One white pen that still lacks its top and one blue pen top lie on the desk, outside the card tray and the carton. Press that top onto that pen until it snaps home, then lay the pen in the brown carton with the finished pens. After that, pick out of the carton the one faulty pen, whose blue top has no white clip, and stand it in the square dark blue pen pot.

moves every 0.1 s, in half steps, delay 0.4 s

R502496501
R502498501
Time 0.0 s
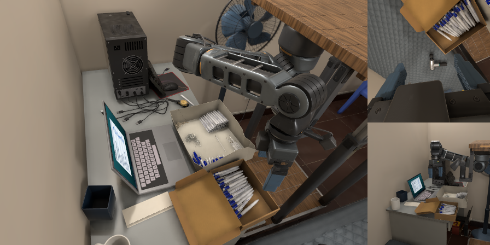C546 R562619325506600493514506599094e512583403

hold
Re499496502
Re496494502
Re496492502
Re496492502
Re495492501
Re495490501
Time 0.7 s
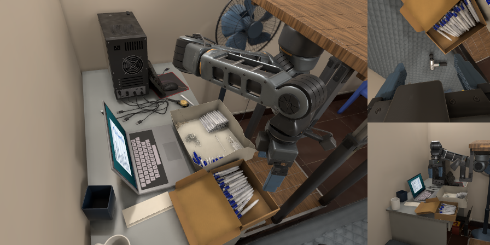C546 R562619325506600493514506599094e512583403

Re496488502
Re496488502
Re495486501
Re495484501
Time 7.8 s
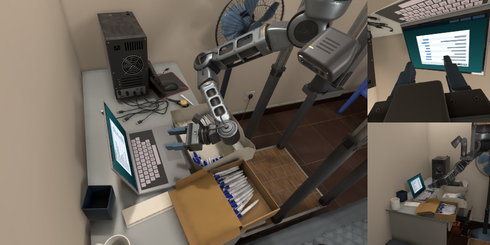C546 R498666387411542517487513402056e536628465

R482494587496538479500e552544438
R491496553498522487500e528526454
R497498521e513512478
hold
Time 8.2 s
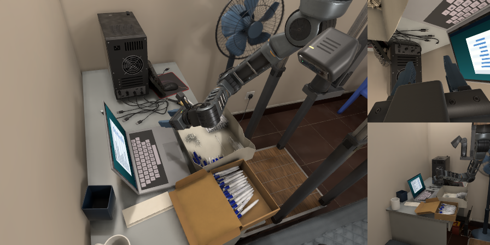C546 R492665418442564551442512419056e570653462

R500496504501502503500
R501496503
hold
R502496513499502497500e508506491
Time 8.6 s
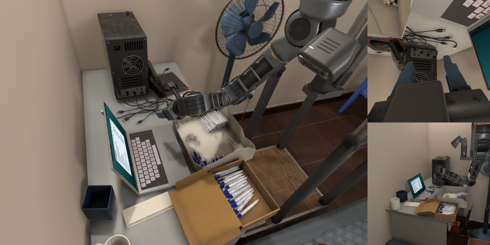C546 R491665425451568556436515425056e574657456

R502498532500508493500e519512476
R506500560496516488500e526516469
R509500585490520482500e530518462
R510502595485518479500e525516462
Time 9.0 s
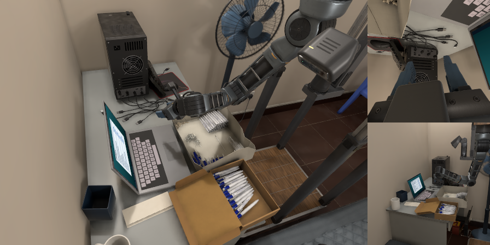C546 R490665425452567556435515426056e574657456

R512504589481514481500e518510466
R515506579479510485500e511508474
R516506566478508489500e508506479
R515506556479506492500e504504481
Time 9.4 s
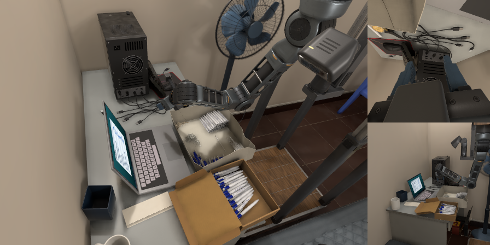C546 R491666440467575557428519433056e579660450

R515508549481504493500e501502482
R519512554481502493500e504502489
R528516566476500493500e509502501
R540526578476500497500e525504506
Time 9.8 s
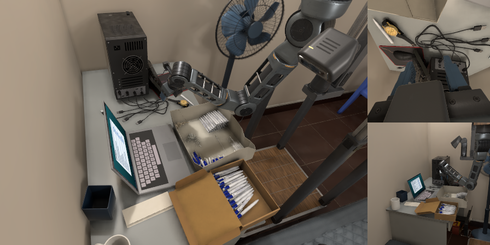C546 R494668456479586546425516435056e582662444

R554536589481500505500
R567544590490500513500
R572548578505500519500
R568546562517500522500
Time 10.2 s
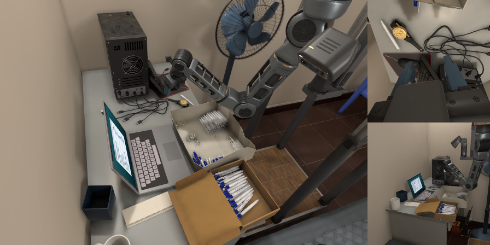C546 R500673472485595529426508434056e585663442

R557536541523500521500
R538520525521500515500
R517508510
hold
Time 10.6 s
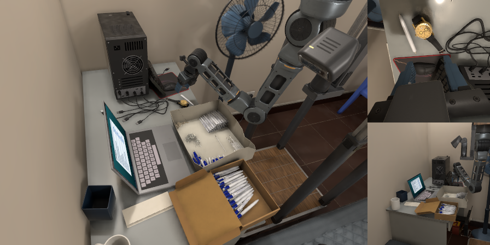C546 R513682487475593527425499434056e597665435

hold
R503496499
R502500501500500500463
R500506504
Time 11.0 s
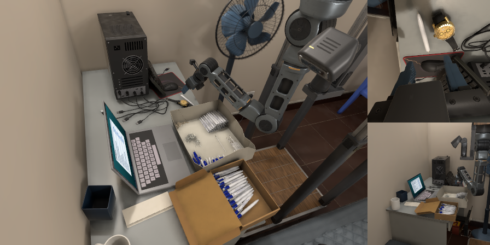C546 R519687492467587537425500433056e608665423

R495514509
R494522513
R493528515
R492530516
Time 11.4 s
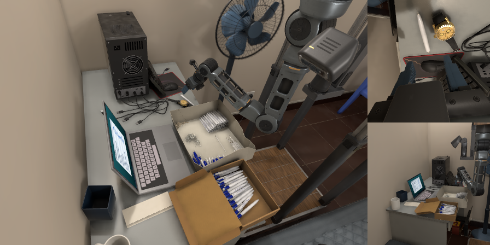C546 R519687492467587537425500433056e608665423

R494530513
R499530506
R502528501
R502526501
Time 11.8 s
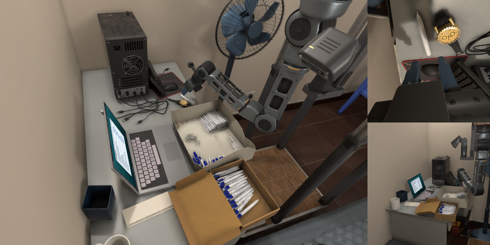C546 R517693495467587537425500433032e608665424

R502522501
R503516499
R503510499
R502506501
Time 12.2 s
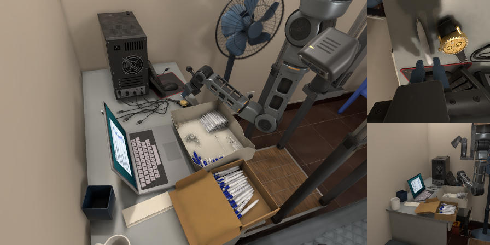C546 R517700496467587537425500433019e608665424

R500504500
hold
hold
R503500499500500500494
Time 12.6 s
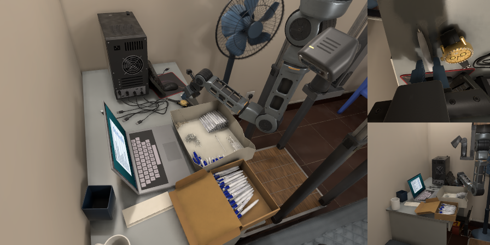C546 R517704496467587537425500433019e609665423

hold
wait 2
R503500502500500500496
hold
R503500502500500500497
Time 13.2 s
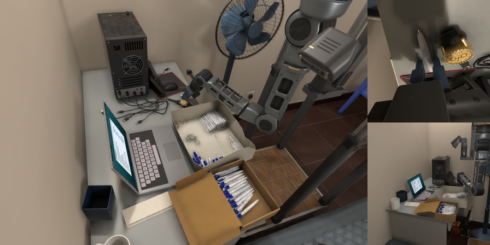C546 R517704496467587537425500433014e609665423

hold
R503486502500502500497
R502460501498502499497
R501440498492512505497
R500442496482534515497
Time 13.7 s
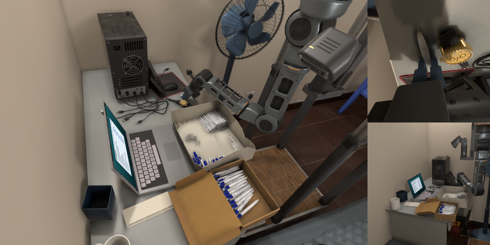C546 R517704496466586537426500433011e609665423

R499454495474552519497
R498468492470558519497
R499476490469558521497
R499478490469560521497
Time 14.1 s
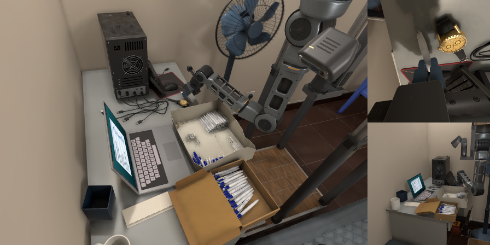C546 R517697496467587537423497437011e608666424

R500480488468562518497
R500480488469562516500
R498480487469562516497
R498480485470562515497
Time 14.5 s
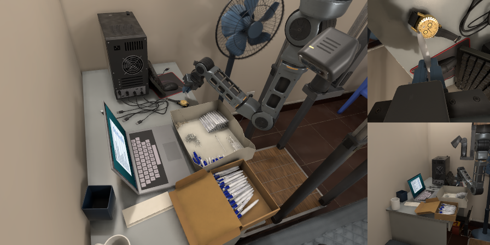C546 R516690494468589531406475476011e605666427

R499482483469562512497
R499484483469562512497
R499488483468562511497
R497496482465562507497
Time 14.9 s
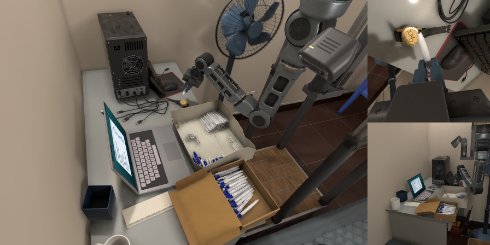C546 R515686491469592525411463527011e602666430

R495502481462560501500
R495506481462560498497
R495510481462560493500
R494512480461558491497
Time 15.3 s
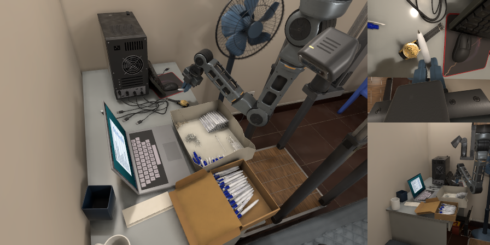C546 R515683487471594517439468572011e600665433

R494514480462558486497e480494537
R493512481463558484497
R493510484468552483497
R492506486478536487500
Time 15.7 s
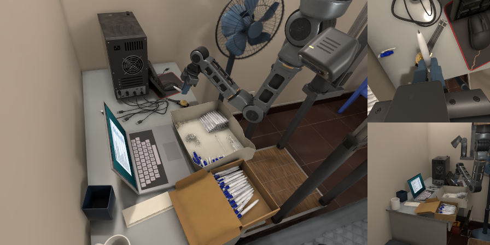C546 R513686482478598500484496599011e595664440

R496502491485526491497e500494531
R497502493486524492497e508494537
R500504496486526489497e506494536
R495506490483530485500e501492538
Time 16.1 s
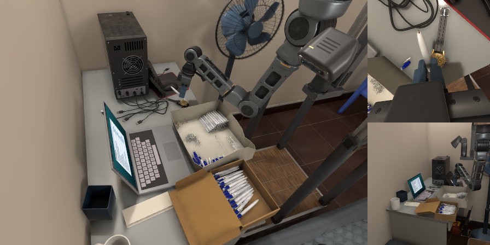C546 R511689478486597482524521595011e591663446

R492506486476544478500e495488546
R490508485472552474500e489486545
R488512486474550470500e485484540
R488518488479542473500e483488527
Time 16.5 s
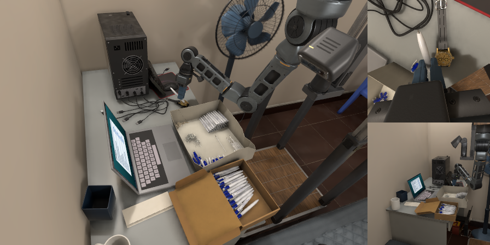C546 R510690476490596474544528585011e592662454

R494524491485528482500e489494510
R498522496492516490497
R501510498498506496497
R501500498500502500497
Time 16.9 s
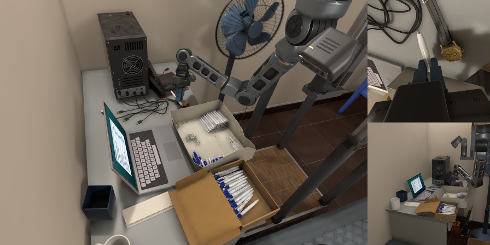C546 R508693473497592460573529561011e589659461

R501496498502500501497
R502496501502500501497
R502496501499500502497
R502496501499500502497
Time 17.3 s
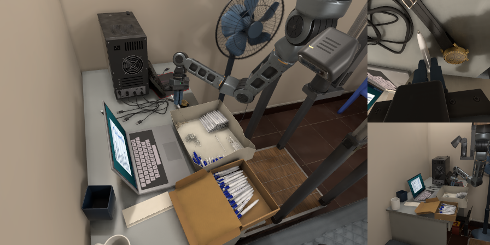C546 R507697472500589454584525548011e588658463

hold
R503498499500500500497
R503498499500500500497
R501496498500500500497
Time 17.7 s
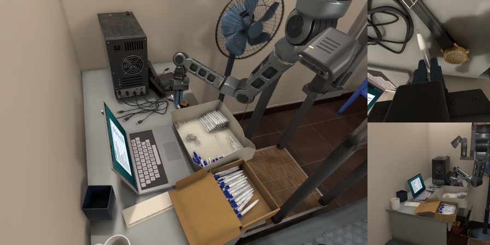C546 R507697472499589454584526548011e588658462

R500498500500500500497
R503506499499500497497
R507516497499502495497
R506520494497502493497
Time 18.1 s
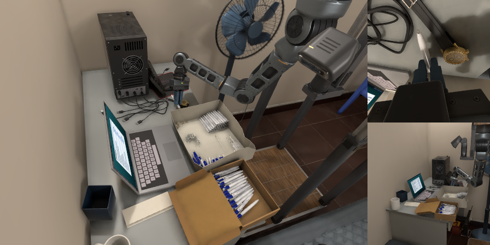C546 R507697472499589454584526548011e588659462

R504522493497502493497
R503518495497500493497
R505512496497500493497
R504506498498500496497
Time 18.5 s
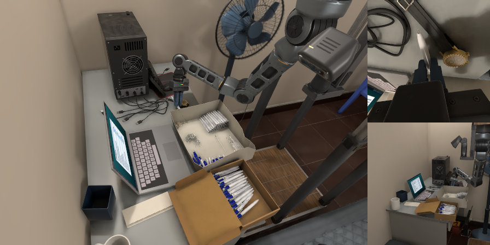C546 R507700472501588453585524547011e588658462

R504506498498500499497
R504506498500500500497
R504506498500500500497
R504506498500500500497
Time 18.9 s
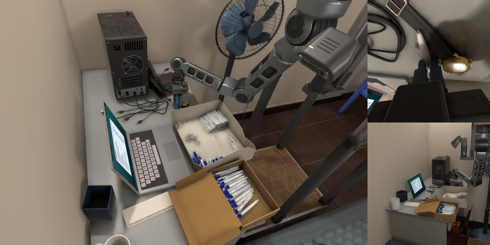C546 R507704471505587451586521546011e586658463

R504506498500500500497
R505506496500500500497
R506502494
R506500490498500499497
R509500485
R511500481
R511500481
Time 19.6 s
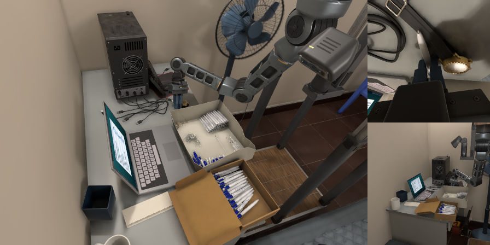C546 R507704471505587451586521546011e586658463

R509500482
R508500484
R508500484
R508500484
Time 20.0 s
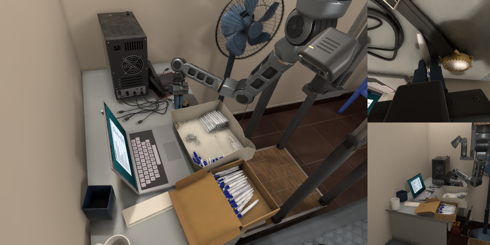C546 R509704469505587451586521546011e587659461

R507500485
R507500488
R507500488
hold
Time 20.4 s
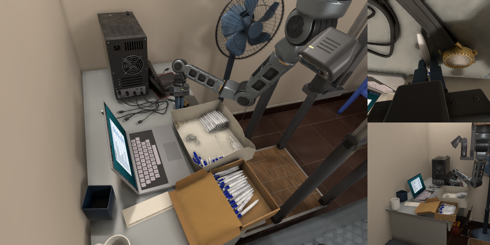C546 R510704466505587451586521546011e589660458

hold
hold
R499486502488502500490
R495476509477504503500
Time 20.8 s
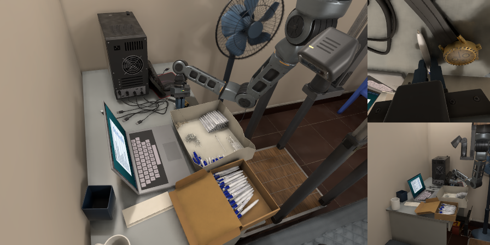C546 R511704464505587451586521546011e589661457

R484476526481508507500
R473484537492512509500e494488534
R470488542503512511500
R472490542509512512500
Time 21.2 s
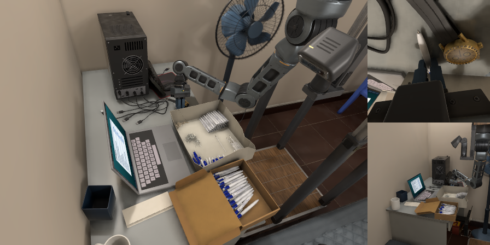C546 R511703464505585448587522545011e589660457

R478492533510512511500
R483496525510508506500
R493502512514504504500
R499508502520502502500
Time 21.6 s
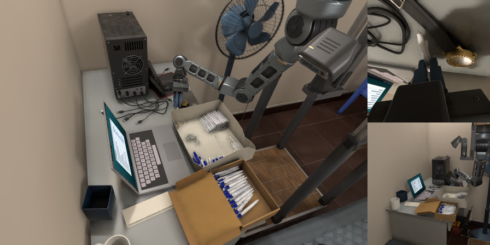C546 R505700471496581442588530537011e587658464

R502508497522502502500
R502504497525502501500
R503492495536504498500
R506482490549506497500
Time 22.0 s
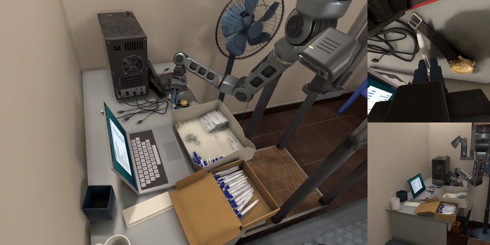C546 R501700476489585449588532534011e587658464

R508476484557508499500
R507474481561510499500
R507474481562512502500
R507478481559514503500
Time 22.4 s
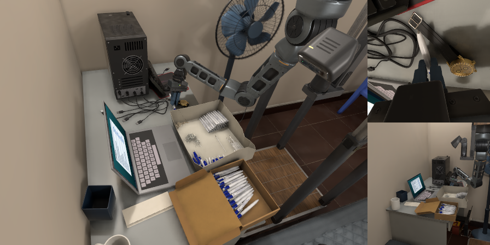C546 R502700475488596473589523539011e590661454

R508482479552512506500
R508486484543510507500
R506494487526504504500
R505504491
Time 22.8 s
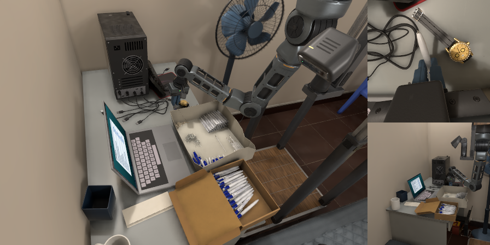C546 R503696472487598512592508539011e594664442

R504508493
R504508493
R504508493
R505508491
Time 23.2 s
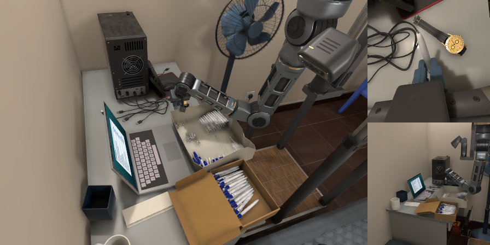C546 R504693468485589542594500534011e598665429

R504508489
R506510487
R507510485
R507510485
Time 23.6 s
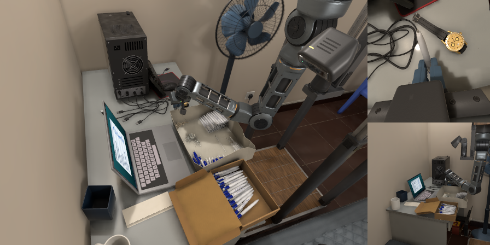C546 R504694467484589543594500534011e599665427

hold
hold
hold
hold
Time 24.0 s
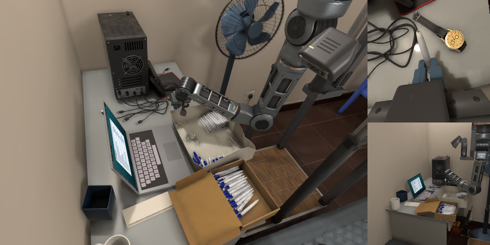C546 R505695466484588544594500534011e600665425

R502504501490500497500
R498502511483500494500
R495500520477500491500
R493500526475500492500
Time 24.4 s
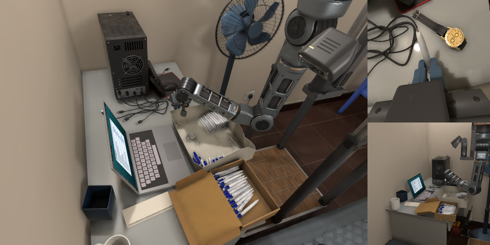C546 R505695465484588544594500534011e600665425

R492500528475500492500e475490576
R493498526478500494500e478488571
R497496517486500496500e486492543
R500496504
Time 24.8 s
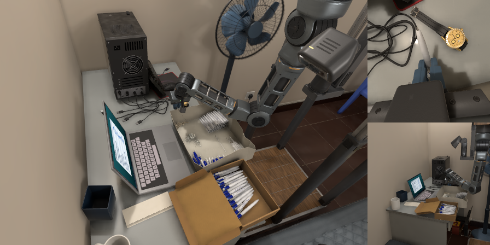C546 R504695467489594532594499534011e595665436

hold
hold
hold
hold
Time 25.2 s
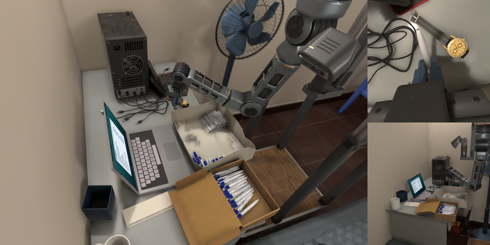C546 R503695471493598520594500534011e592663446

R504494500
hold
R502496501
hold
hold
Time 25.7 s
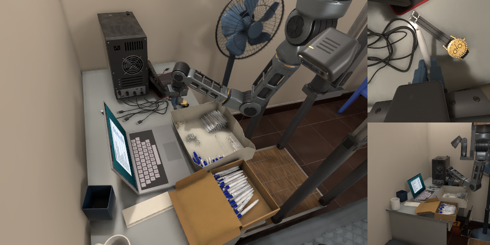C546 R503695472493598520594500534011e592663446

R481474496507484497500
R457448490515466495500
R427434474520448494500
R408434456524434491500e417456579
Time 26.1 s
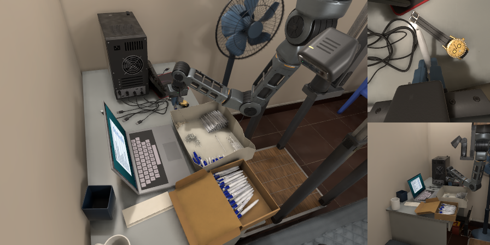C546 R503695472493598520594500534011e592663446

R407440434526426492500e412452564
R422450416526424492500e425460539
R453462399525422494500e450474517
R486470388524420496500e476488504
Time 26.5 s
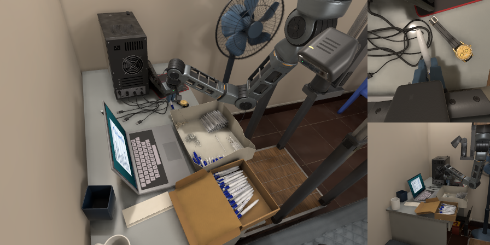C546 R494686469491596527584493554011e584660456

R514478380521422496500e498500499
R535484376520426498500e507502497
R548484377520428498500e506502501
R555480381518428497500e499496509
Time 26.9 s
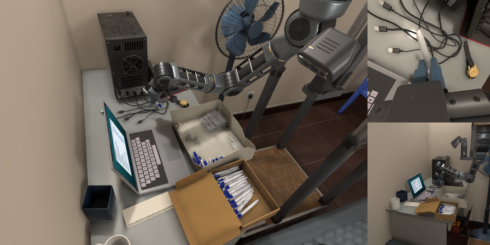C546 R477675448475589537534472590011e567651465

R555476390518424497500e487486518
R554472402519422495500
R552470417521420492500
R549470431524422491500
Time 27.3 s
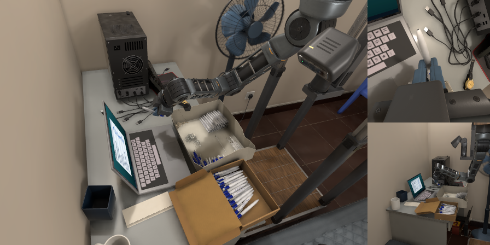C546 R485672421456584532481457588011e568651466

R546474444527424490500
R544480450530424490500
R544488454533424492500
R543494456535426493500
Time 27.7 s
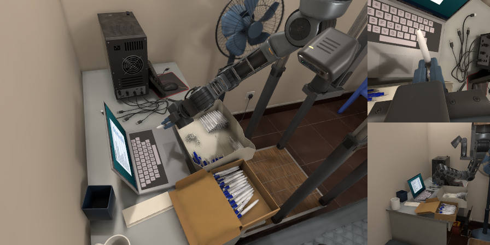C546 R495667403446582518440448561011e563646470

R545500457535426493500
R547504456537426492500
R552508457539428493500
R557510455538428495500
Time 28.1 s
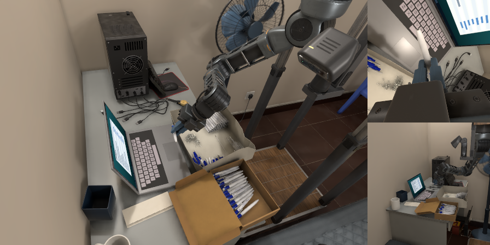C546 R506663390445583503417445497011e547633475

R562510456536428494500
R569510455537428492500
R578512456540428492500
R584512457538428491500
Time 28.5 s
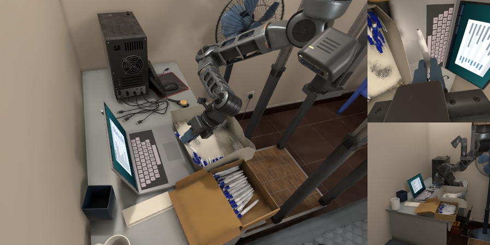C546 R515665382448585499429456445011e536624472

R594512456537428489500
R605510458535430488500e455454373
R610508461533432487500e460442354
R608506467532438486500e477448353
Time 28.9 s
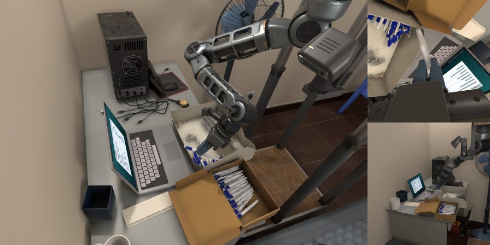C546 R530668372454589497470481407011e523615457

R594502475524452487500e498474384
R573498483516468489500
R540498492509484494500
hold
